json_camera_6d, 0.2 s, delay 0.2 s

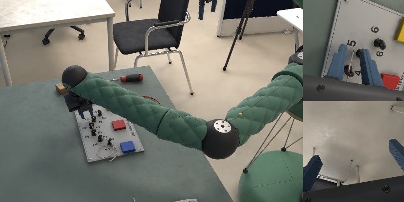R 273 -430 1800, -3 80 60, -60 47 -65, 110. L -243 48 1376, 4 58 81, 92 -34 20, 24. Camera 1724, 4 -80 -60
{"right": {"position": [0.273, -0.430, 1.800], "rotation": [0.799, 0.384, -0.463, -0.601, 0.467, -0.649], "gripper": 0.110}, "left": {"position": [-0.243, 0.048, 1.376], "rotation": [-0.393, -0.739, 0.547, 0.919, -0.340, 0.201], "gripper": 0.024}}

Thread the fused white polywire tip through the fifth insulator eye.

{"right": {"position": [0.272, -0.430, 1.800], "rotation": [0.799, 0.382, -0.463, -0.600, 0.468, -0.649], "gripper": 0.110}, "left": {"position": [-0.242, 0.060, 1.368], "rotation": [-0.319, -0.567, 0.759, 0.947, -0.218, 0.236], "gripper": 0.015}}
